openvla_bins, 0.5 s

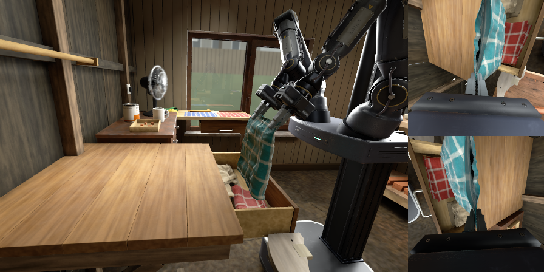R 204 -73 757, -60 79 17, -80 -55 -25, 3. L 221 -29 603, -60 78 16, 79 55 25, 3. Base. Camera 1156, 4 -96 -28

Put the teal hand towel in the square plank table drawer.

153 154 139 129 132 116 1 152 153 138 130 132 115 0 128 128 128
